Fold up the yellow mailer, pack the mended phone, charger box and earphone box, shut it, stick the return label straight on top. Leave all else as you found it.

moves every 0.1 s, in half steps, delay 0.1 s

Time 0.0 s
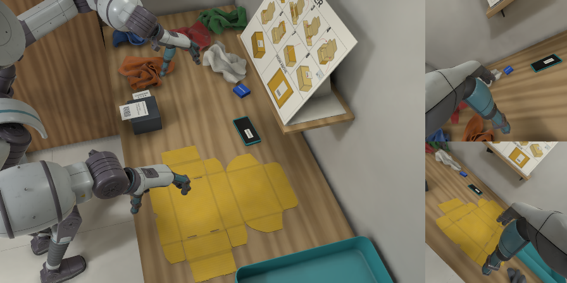C551 R463746405499600501586500551119t521486652i530630654m506630655e343673337 L469757553500600500414500449119t522514652i530370654m506370654e371726624

hold
Ri499500500m500498500
Ri497500500m500476498
Ri494500500m501446482
Ri493500499m502434454
Rm502453449
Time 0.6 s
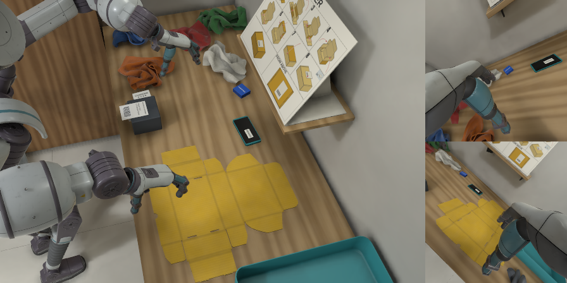C551 R463746405499600500586500551109t521486652i527630653m506601650e343673337 L469757553500600500414500449119t522514652i530370654m506370654e371726624

Rm502480464
hold
Rm500498492
Rm500500494
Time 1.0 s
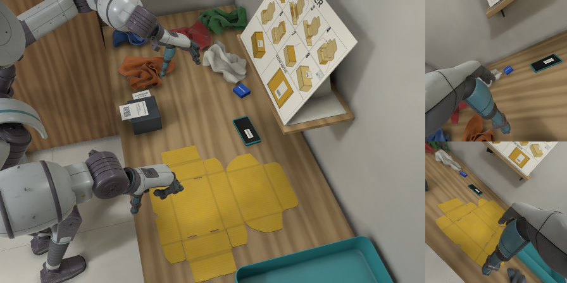C551 R463746405499600500586500551083t521486652i522626654m508555599e343673337 L469756553500600500414500449119t522514652i530370654m506370654e371726624

R500496500 L500496500e502506498
R500486500e501508488 L500484500e508524493
R500472500e503506480 L500470500e509528487
R498462498e503496480 L500460500e509520483
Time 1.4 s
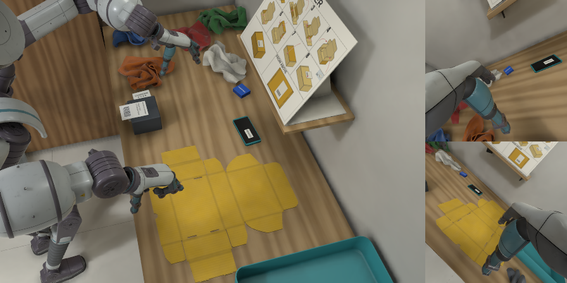C551 R463745405499600500586500551083t521486652i522625654m508555593e343673336 L469755553500600500414500449119t522514652i530370654m506370654e372728624

R498450498e503484482 L498448498e509506481
R498446500500500500500e503480484 L498446500e509500481
R500450502e503476488 L500450500e507492483
R502460500e503474492 L500462500502500500500e503488486
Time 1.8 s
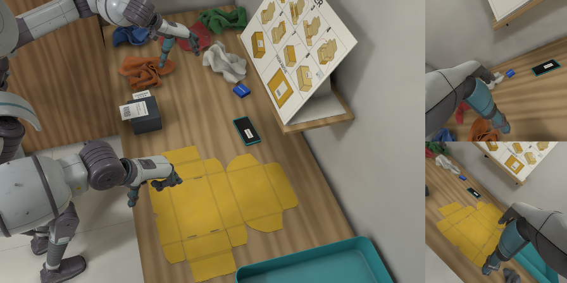C551 R463735404500600501586500551083t521486652i522625654m508555593e343671332 L469744553500600500414500449119t522514652i530370654m506370654e374730620

R502464500e503474492 L500466500e501486490
R500462500e501474492 L500462500e501484488
R500460500e501474492 L500460500e501484488
R500462500e501474492 L500464500e501484488
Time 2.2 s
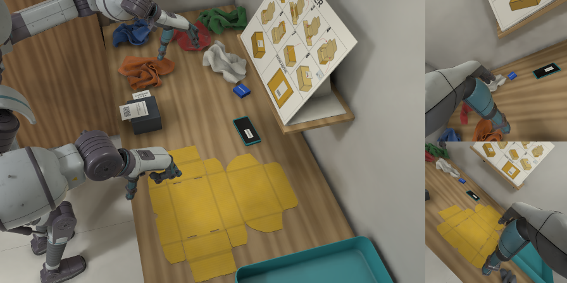C551 R463726404500600501586500552083t521486652i522625654m508555593e344666331 L469736553500600501414500449119t522514652i530370654m506370654e374727618

R500464500e501474492 L500464500e501484488
R500464500e501472492 L502462500e501482488
R500462500e503472492 L502462500e501482488
R500460500e503470492 L500460500e501484486
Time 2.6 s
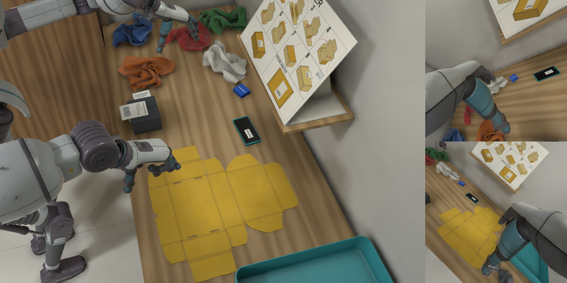C551 R463718404500600501586500551083t521486652i522625654m508555593e345660329 L469728553500600501414501449119t522514652i530370654m506370654e375723615

R500460500e503470492 L498462500e501484484
R500460500e503468492 L500462500e501488482
R502464500e505468492 L500468500500500500500e501492480
R502474502e507468491 L502476500e498498478
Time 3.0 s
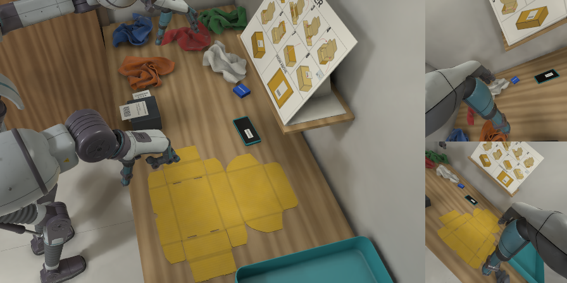C551 R463710404500600501586500552083t521486652i522625654m508555593e346654328 L469719553500600501414501449119t522514652i530370654m506370654e375720612

Re508478493 L502492500e500514478
L502502500500500502500e503520484
hold
L500498502500500500500
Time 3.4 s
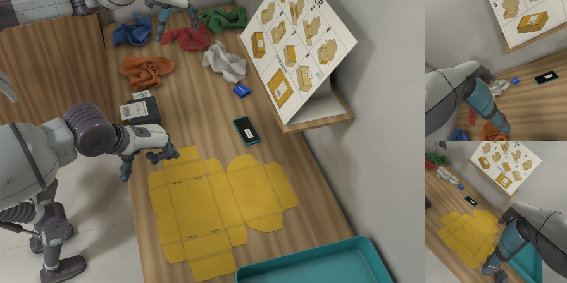C551 R463707405499600501586500552083t521486652i522625654m508555593e347649326 L469717553500600500414500449119t522514652i530370654m506370654e375722607

hold
hold
B500499500
B499497499
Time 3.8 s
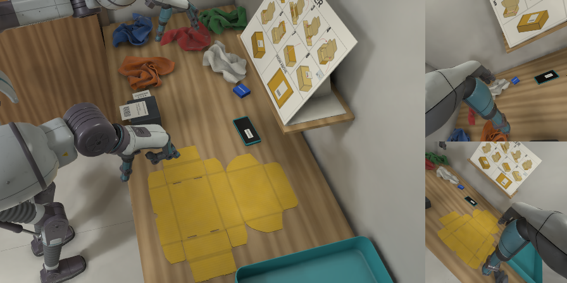C551 R463706405500600501586500552083t521486652i522625654m508555593e347649326 L469717553500600500414500449119t522514652i530370654m506370654e375722607

B499493497
B498489495
B498486494
B497482493
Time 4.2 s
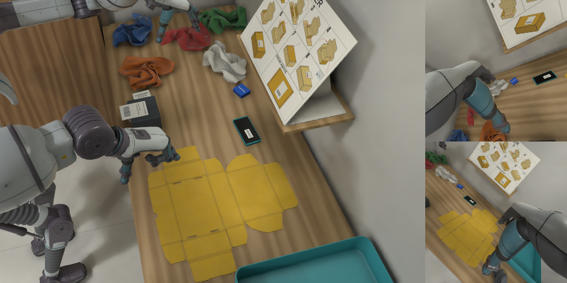C551 R464706401500600500586500551083t521486652i522625654m508555593e347649324 L470717550500600500414500450119t522514652i530370654m506370654e377722604

B496479492
B495476490
B495473489
B495470488
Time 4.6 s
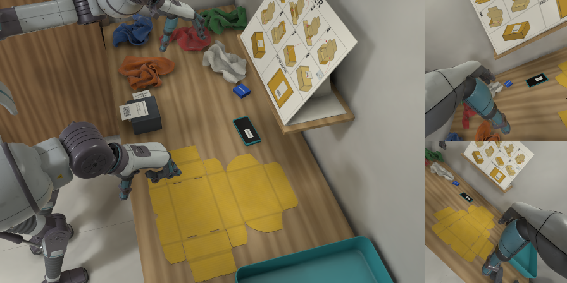C551 R465706389500600500587500549083t521486652i522625654m508555593e346649315 L475717538500600500412500452119t522514652i530370654m506370654e383722595

B495468487
B494466486
B493464485
B493463485
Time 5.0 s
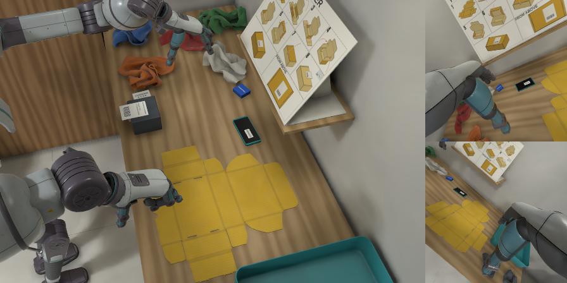C551 R466706370500600500589500545083t521486652i522625654m508555593e345649300 L482717518500600500411500455119t522514652i530370654m506370654e393722579

B493461484
B493460484
B493460484
B493460484
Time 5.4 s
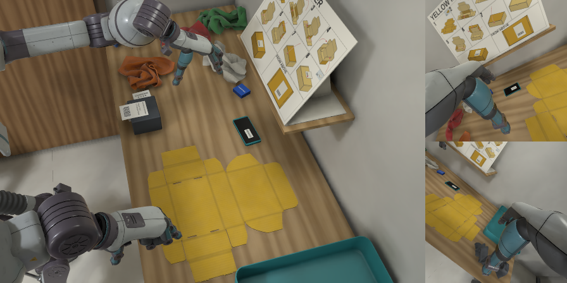C551 R467706347500600501591500541083t521486652i522625654m508555593e342649283 L489717494500600500409500459119t522514652i530370654m506370654e403722559

B492460484
B492460484
B493461484
B494462484
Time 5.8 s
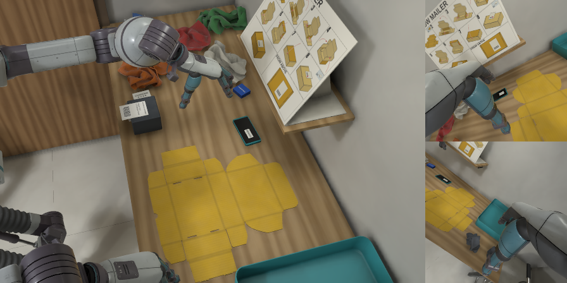C551 R467706324500600501593500537083t521486652i522625654m508555593e339649265 L496717469500600500407500464119t522514652i530370654m506370654e412722538

B494464485
B494466486
B494468487
B494470488
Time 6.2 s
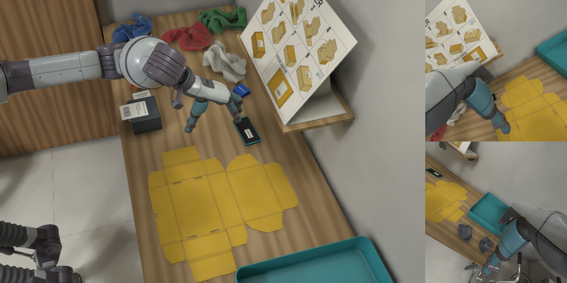C551 R466707302500600501594500533083t521486652i522625654m508555593e335649249 L501717446500600500405500468119t522514652i530370654m506370654e421722518

B495473489
B496476490
B496479492
B497482493
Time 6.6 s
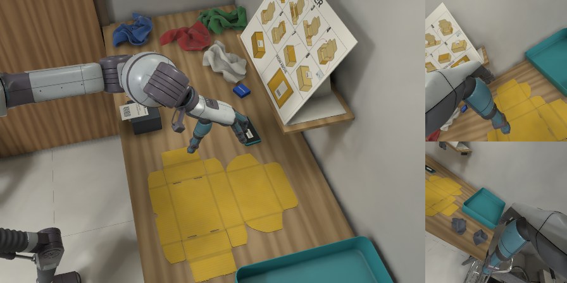C551 R463706285500600501595500530083t521486652i522625654m508555593e332649237 L504717428500600501404500471119t522514652i530370654m506370654e426722503

B498486494
B498489495
B498493497
B499496499
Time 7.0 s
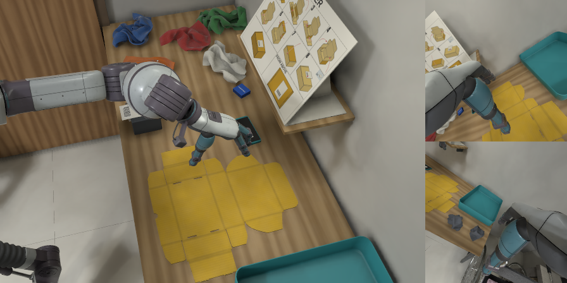C551 R462706276500600501596500528083t521486652i522625654m508555593e330649230 L506717418500600501404500473119t522514652i530370654m506370654e429722495

hold
hold
hold
hold
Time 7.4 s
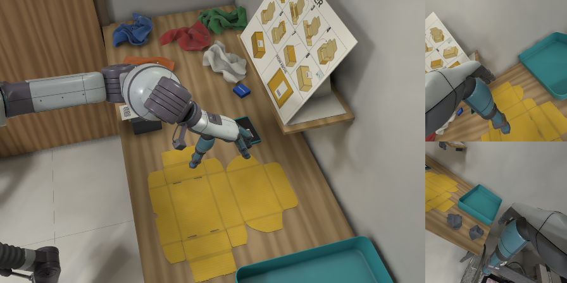C551 R462706275500600501596500528083t521486652i522625654m508555593e330649229 L506717417500600500404500473119t522514652i530370654m506370654e429722494

hold
E504499
E524493
E556484
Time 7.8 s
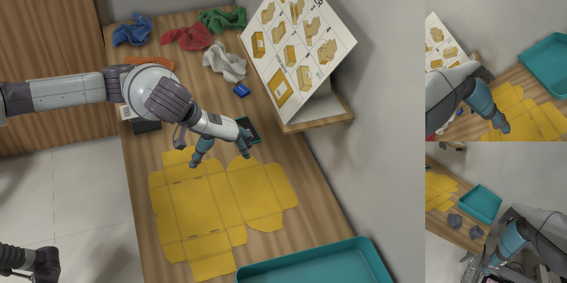C551 R462706275500600501596500528083t521486652i522625654m508555593e330649229 L506717417500600500404500473119t522514652i530370654m506370654e429722494

E588474
E608469
E608469
E588475
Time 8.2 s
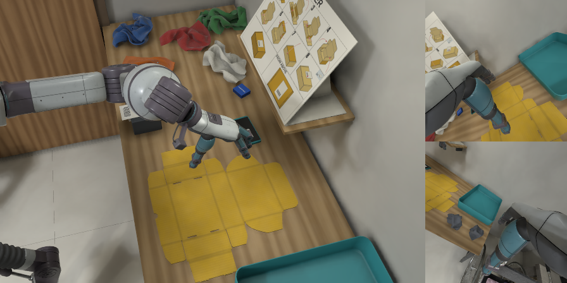C551 R462706275500600501596500528083t521486652i522625654m508555593e330649229 L506717417500600500404500473119t522514652i530370654m506370654e429722494

hold
hold
hold
hold
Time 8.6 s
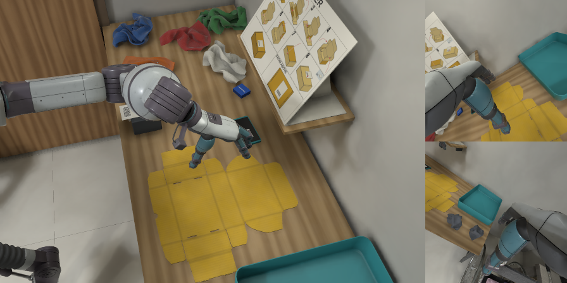C551 R462706275500600501596500528083t521486652i522625654m508555593e330649229 L506717417500600500404500473119t522514652i530370654m506370654e429722494

hold
hold
hold
R518518540500492500500t500502501i499497501 L494520507496512501500t500498501i500502501m500502500e483504531
R533534582500486500500t500505501i499494500 L486538513493524502500t500495501i500506501m500506500e465510559
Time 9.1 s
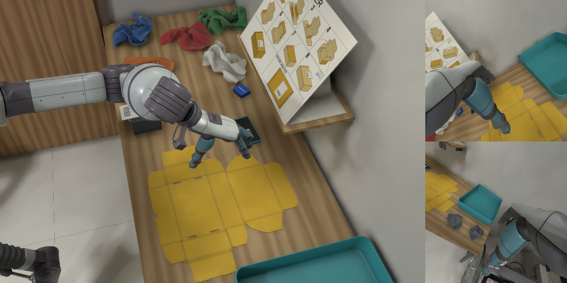C551 R462706275500600501596500528083t521486652i522625654m508555593e330649229 L505717417500600500404500474119t522513652i530370654m506370654e429722494

R544546604500482500500t500509501i500491500 L485552523491530504500t500492501i500508501m500509500e455526562
R545542604498482499500t500511501i500491499 L487550523489532503500t500490501i500509500m500511500e455538550
R542544601500482500500t500511501 L484550518489532503500t500489500i500509500m500511500e455548543
R541544599500482500500t500507499i500495499 L481548515489532503500t500489500i500510500m500511500e454546539
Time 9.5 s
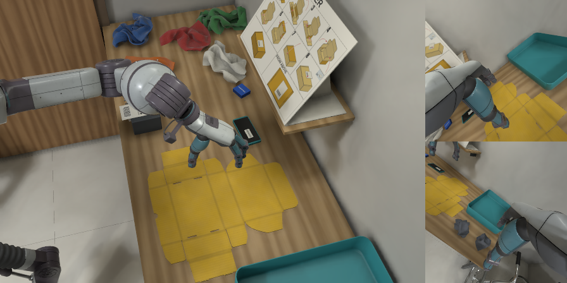C551 R471715297499600500592501540066t522498655i521613655m508555593e347652226 L502727421497600494400497495101t522503653i530381655m506381654e422726504

R539544596501482498500t500505499i500493500 L481550515489530503500t499490500i500510500m500510500
R541542597501484498500t500506499i500490496 L485548517489530503500t500496500i500503500m500502500
R538540592502484499500t500509500i501489490e618604494 L487548517489528503500t500485500i500509500m500505500
R536536585502486501500t500509498i502490485e615622499 L489540516491526504500t500499500i500501500m500503500
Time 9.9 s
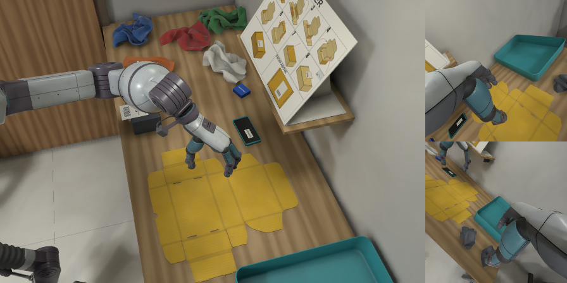C551 R479724317500600500586500551052t522506653i521602652m508555593e372663223 L498737423493599488402495518082t522493653i530391655m506390654e412736512

R531532575500488500500t501510492i503492485e609632510 L488538513493522502500t500498500i500502500m500502500
R525530565501488498500t502511484i502497492e598640519 L489532509493520502500t500504500m500501500
R522528560501488498500t502509482i501497496e584636526 L490530512493518502500
R523528565501490498500t500504490e583618538 L490530512491520502500
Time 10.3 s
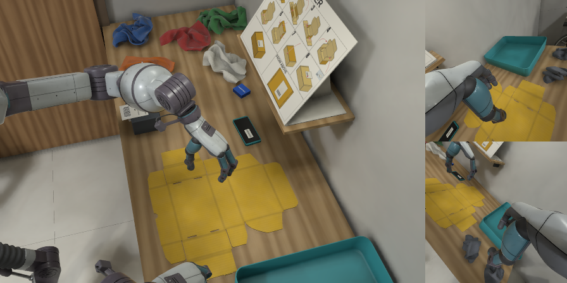C551 R485731332500600501581500559033t524520642i525592636m508555593e395691225 L496745426489598485406495534075t521489654i530394655m506393654e406742515

R521538581499492498500t500504495e589610552 L486538513491524502500
R511552593499494498500t500502500i500498499e585612561 L485548515491528504500
R496562596501500498500t500499501i500500501e570602561 L487550517491530504500
R480566592501506496500t500501499i500500501e549588553 L485550517489530503500
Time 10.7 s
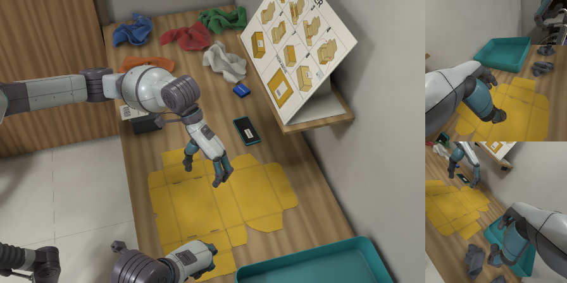C551 R489740349501600501578499563027t524525635i525590635m508555593e413716235 L493753428484597481414496551076t521490654i530394655m506394654e400747518

R465568586502512494500t500501500i500498500m500500499 L483546516489530503500
R456568581504516495500t500499499i500500499m500499500 L481548515491530504500
R452572580504518495500t500501499m500500501 L484548514491530504500
R454572581504516495500m500500501 L485550515491532504500
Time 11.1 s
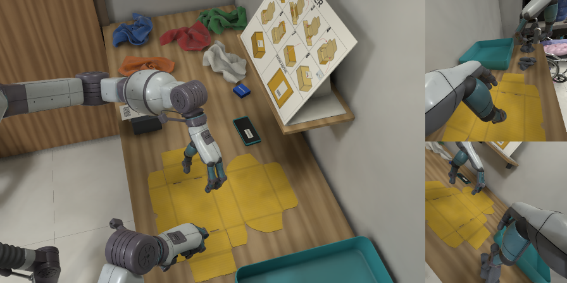C551 R482754367504600502583496555027t524524634i525589635m508554593e421733246 L489763431478595479427498569076t521490654i530394655m506394654e395752518

R454572581502516494500 L487550515491532504500
R454570581502516494500 L485550517491530504500
R452570580502518494500 L485548515491530504500
R452570580502518494500e511590586 L484548514491530504500
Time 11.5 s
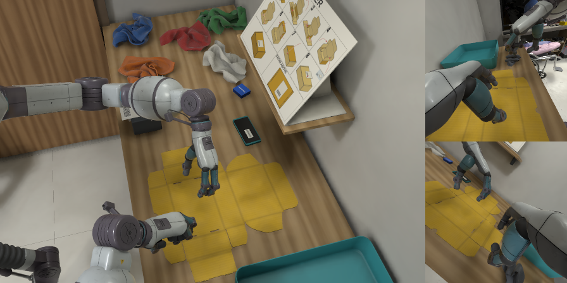C551 R472769384508600503589491545026t524526633i525590635m508554593e426752260 L486773435471593478445502583076t521490654i530394655m506394654e393756517

R454570581502516494500e504586588 L487552511488528505500
R457572579504516495500e496584588 L492554506487526509500
R457576577503514497500e488580586 L499558496487520517500
R463582573501512496500e480572578 L505560483485512523500
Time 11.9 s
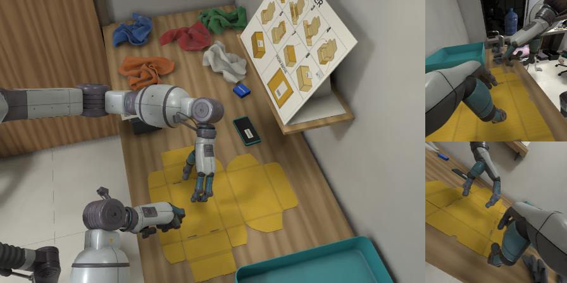C551 R463784401512599505594487533026t524526633i525590635m508554593e427770278 L483784437462589476462508592076t521490654i530394655m506394654e394761513

R471588567e474558563 L511556474484504527500
R481584553e475542543 L513546475487498523500
R490550528 L509524484494498513500
L502508494
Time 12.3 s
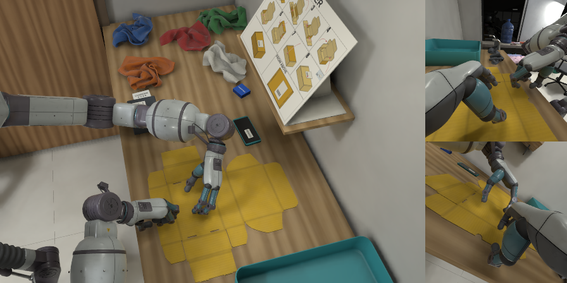C551 R457801414513599504595486529026t524526633i525590635m508554593e422783292 L484794432446578468463512592076t521490654i530394655m506394654e399765503

R498498499
L498500499500500500500
hold
L502500501
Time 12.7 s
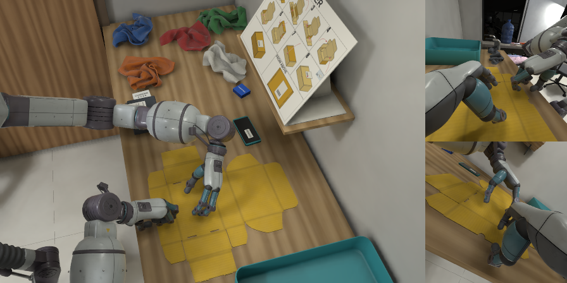C551 R457801414513599504595486529026t524526633i525590635m508554593e422784292 L484794431446578468463512592076t521490654i530394655m506394654e400765502

R502500501500502500500
R500500500
R500500500500500500500 L499500502
L501500502
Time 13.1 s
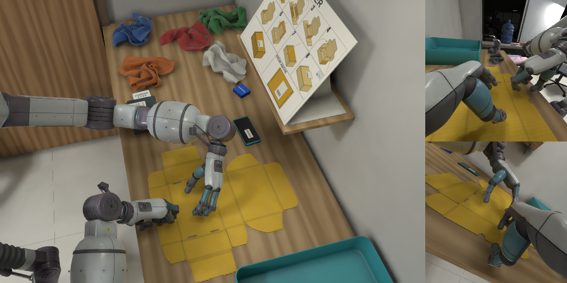C551 R457801414513599504595486528026t524526633i525590635m508554593e422784293 L484794431446578468463512592076t521490654i530394655m506394654e400765502

hold
hold
hold
R499508504501500496500 L498518501
R498516506502500494500 L499536504
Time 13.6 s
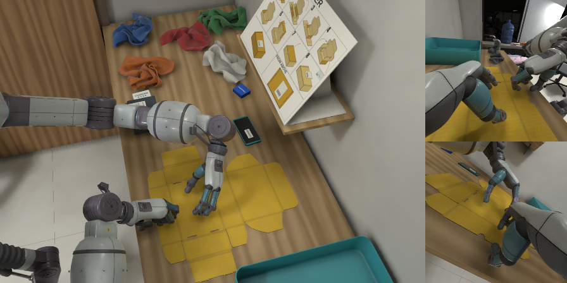C551 R457801414514599504595486529026t524526633i525590635m508554593e422784293 L484795432446578468463512592076t521490654i530394655m506394654e400765502

R498518506 L499540504
R501514504501500496500 L499528502
R501512502 L498528499e498502499
R502510501 L497532497t496502500
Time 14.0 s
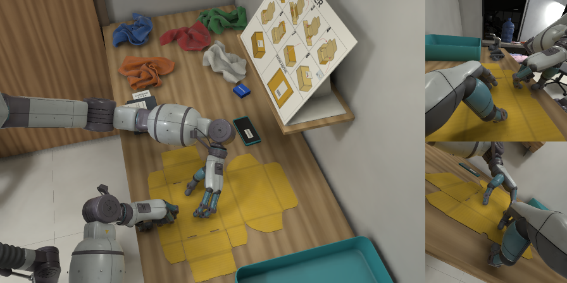C551 R457805416517598505594482529026t524526633i525590635m508554593e420785292 L485800432446578469463511592075t525489654i530394655m506394654e400766501

L494532498
R504506501t500499500 Lt492502500
L492532498t491502499m498500501
Lt490503499m497500501
Lt489503499
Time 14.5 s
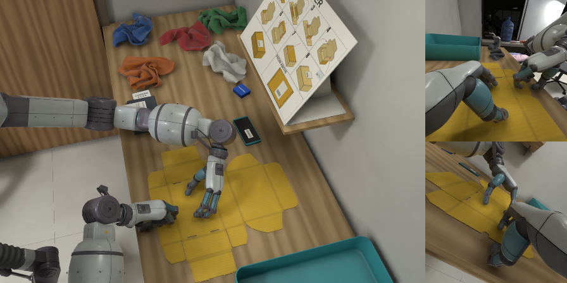C551 R457805415517598505594482529025t524526632i525590635m508554593e419785292 L485800433446578470464511593075t527489653i530394655m508394654e401765501

R508502502t501498501 L492536498t488503499m496500501
R512502503t501498502 L494540498t487503500
R519502505 Lt486503500
R525502507 Lt485503500m496499502
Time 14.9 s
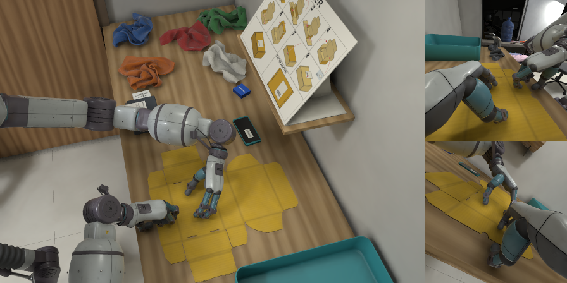C551 R458805416517598505594482529027t524525633i525590635m508554593e420785292 L485800432446578470464511593075t527489653i530394655m507394654e401765501

R527504508 Lt484503499
R525504507e512494503 Lt483504499m496499502
R519504505 Lt482504498m495499502
Rt500502499 L494542498t481504498
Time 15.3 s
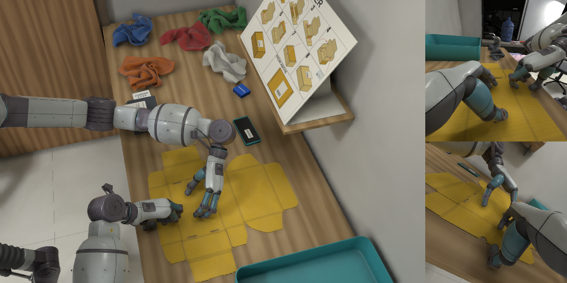C551 R461804417517598505594483529029t524523635i525590635m508554593e421784293 L485800432446578470463511592075t526489654i530394655m506394654e401765501

Rt500503499 Lt481504498
hold
Rt500504498 Lt480504498
Rt500505498 Lm497498502
Lt479504498
R515498504501502496500t500506498 Lt479504497
R515490504502502494500t500506497 Lm497497501
